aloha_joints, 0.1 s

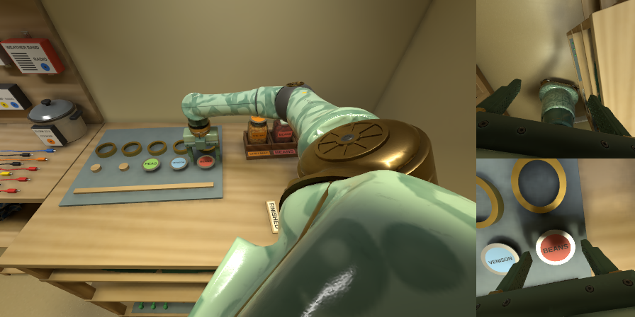R joints 60 62 -70 76 104 -92 95, 468 -477 48, -1 -1 -100, -83 -56 2, 82. L joints 62 -23 21 65 40 -164 66, 570 149 186, -3 0 -100, 0 -100 0, 110. Torso joints 400. Base. Head -59 45. Camera 88 -71 580, 36 -61 -70, -86 -51 0
[1.084, -0.409, 0.360, 1.135, 0.701, -2.862, 1.152, 1.00, 1.046, 1.088, -1.219, 1.322, 1.823, -1.599, 1.664, 0.74, 0.400, 0.000, 0.000, 0.000, -1.035, 0.779]

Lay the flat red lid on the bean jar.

[1.084, -0.409, 0.361, 1.136, 0.701, -2.862, 1.152, 1.00, 1.027, 1.072, -1.219, 1.298, 1.803, -1.567, 1.642, 0.74, 0.400, 0.000, 0.000, 0.000, -1.034, 0.779]
